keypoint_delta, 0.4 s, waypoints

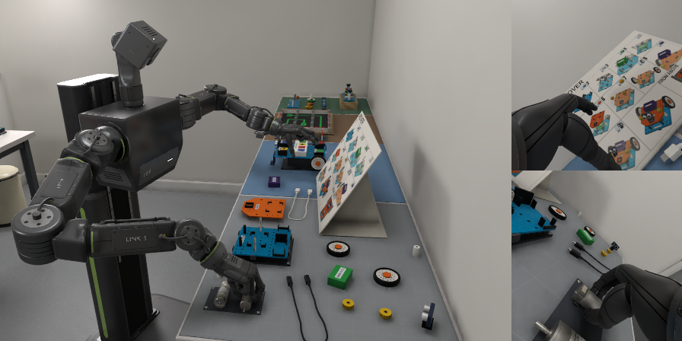R -26 625 776, 16 99 -2, 98 -16 -15, 20, tips 13 22 104, 20 55 106, 5 54 105, -8 33 51, -18 33 45. L 166 502 1416, 54 83 -17, -79 56 24, 81, tips 13 11 103, 20 -89 104, 5 -89 105, -9 -33 56, -18 -32 50. Base. Camera 645, -1 38 92, 100 1 0

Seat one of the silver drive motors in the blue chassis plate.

R498476507524496496495499501t501518495i499491498m500491497r500501497l500501498 L500500500t500500500m500500500r500500500l500500501
